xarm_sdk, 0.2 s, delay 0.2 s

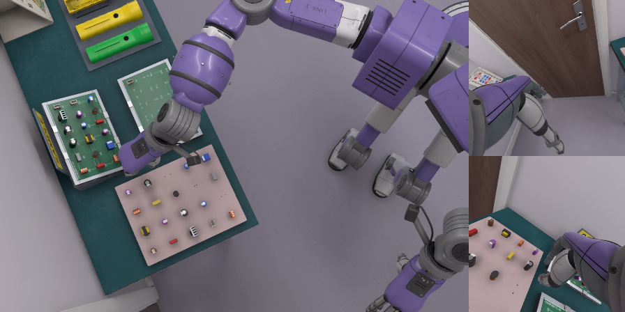R 548 -540 849, 3 -2 -100, 83 -55 4, 12, tips 15 27 125, 15 67 126, 6 43 73, -10 40 66. L 502 20 1020, 0 0 -100, -100 0 0, 96, tips 15 12 123, 21 -106 124, 4 -106 125, -13 -107 122. Base. Camera 638 -261 2048, -18 -9 -98, -53 85 2
right.set_servo_cartesian([548.0, -540.2, 848.9, 177.7, 0.2, 56.6])
right.set_gripper_position(110)
right.move_thumb(14.9, 27.3, 124.7)
right.move_index(15.2, 66.6, 125.8)
right.move_middle(6.4, 42.8, 73.3)
right.move_ring(-10.0, 40.4, 65.9)
left.set_servo_cartesian([502.0, 19.8, 1019.8, 180.0, 0.0, -90.0])
left.set_gripper_position(850)
left.move_thumb(15.1, 12.0, 123.1)
left.move_index(21.1, -105.7, 124.2)
left.move_middle(4.0, -106.3, 125.3)
left.move_ring(-12.5, -106.8, 121.6)
base.move(0.0, 0.0, 0.0)

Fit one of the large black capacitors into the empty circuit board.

right.set_servo_cartesian([570.1, -519.4, 822.7, 177.6, 0.0, 56.6])
right.set_gripper_position(112)
right.move_thumb(15.1, 27.1, 124.7)
right.move_index(14.8, 66.3, 125.7)
right.move_middle(6.4, 43.4, 74.1)
right.move_ring(-10.0, 40.4, 66.0)
left.set_servo_cartesian([501.8, 19.7, 1019.7, 180.0, 0.0, -90.0])
base.move(0.2, 0.0, 0.0)
